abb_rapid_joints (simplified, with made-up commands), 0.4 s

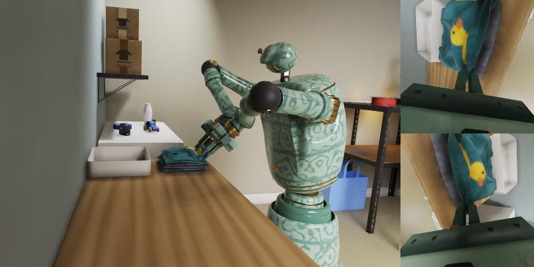R joints 139 13 -133 136 -164 79 28, 503 -61 66, 70 15 -69, 70 -2 71, 7. L joints 117 28 -112 136 69 -99 54, 509 69 69, 69 -12 -71, -71 3 -70, 8. Torso joints 158. Base. Camera 815 1171 337, -24 -96 -16, -97 24 5
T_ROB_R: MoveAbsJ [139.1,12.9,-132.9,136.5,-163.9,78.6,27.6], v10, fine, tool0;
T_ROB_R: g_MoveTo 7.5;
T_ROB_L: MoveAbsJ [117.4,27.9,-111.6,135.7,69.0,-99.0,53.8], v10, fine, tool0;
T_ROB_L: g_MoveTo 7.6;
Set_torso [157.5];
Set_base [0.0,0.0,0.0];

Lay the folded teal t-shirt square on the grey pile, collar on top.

T_ROB_R: MoveAbsJ [151.0,-5.3,-146.0,136.5,-164.3,63.4,56.5], v200, fine, tool0;
T_ROB_R: g_MoveTo 5.3;
T_ROB_L: MoveAbsJ [115.2,26.3,-113.3,136.0,67.3,-101.5,57.6], v40, fine, tool0;
T_ROB_L: g_MoveTo 4.2;
Set_torso [160.4];
Set_base [0.1,0.0,0.0];
